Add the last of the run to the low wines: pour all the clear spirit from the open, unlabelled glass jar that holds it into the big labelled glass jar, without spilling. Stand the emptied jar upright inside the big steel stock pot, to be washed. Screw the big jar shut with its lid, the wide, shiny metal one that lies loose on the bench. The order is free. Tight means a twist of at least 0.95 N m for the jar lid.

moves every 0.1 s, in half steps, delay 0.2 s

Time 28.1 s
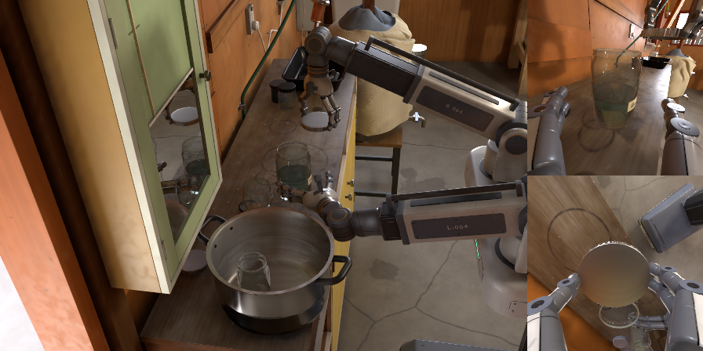C534 R529702606500600500571500430090t500444646i512551646m488552646e551649597 L515729563468512594595500533126t500576646i512426647m488426646e558715499

hold
L496500509t500497501i500502501m500502501
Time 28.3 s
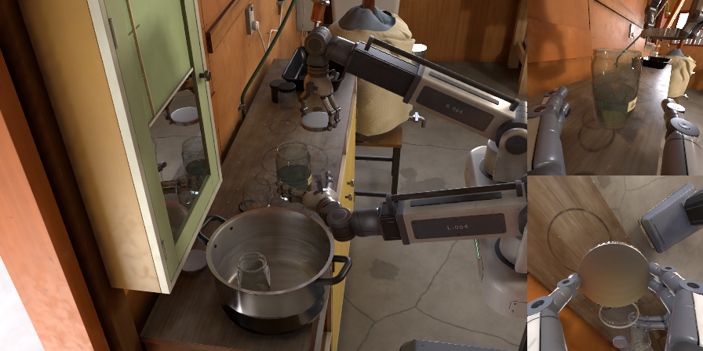C534 R529702606500600500571500430090t500444646i512551646m488552646e551649597 L515729563468512594595500533126t500576646i512426647m488426646e558715499

L492504523t500487504i500510503m500510503
L486510546t500496501i500502501m500503501
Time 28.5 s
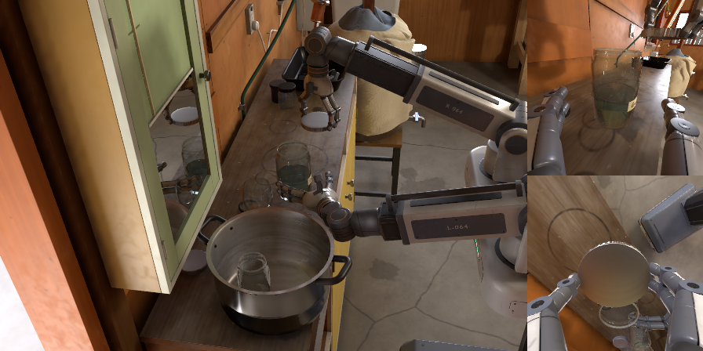C534 R529702606500600500571500430090t500444646i512551646m488552646e551649597 L515729563468512594595500533126t500576646i512426647m488426647e558715499

L482516563t500488504i500510503m500510503
L476520571t500503497i500498498m500498498
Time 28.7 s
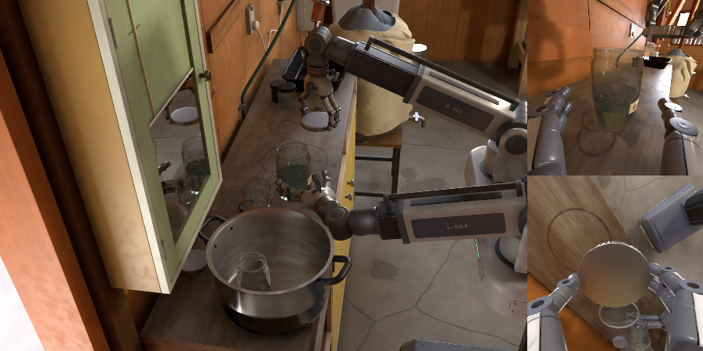C534 R529702606500600500571500430090t500444646i512551646m488552646e551649597 L514730566468512594594500533120t500568648i512431649m488431648e557715501

L477520569t500499500i500501500m500501500
L482514555t500488502i500508502m500509502
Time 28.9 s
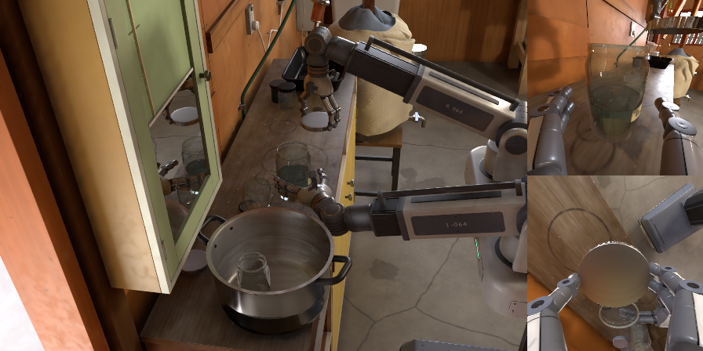C534 R529702606499600500571501430090t500444646i512551646m488552646e551649597 L512732573468512594595500532114t500565649i512434650m488434649e554717506

L490508537t500498498i500502498m500503498
L496502517t500495497i500505498m500506498
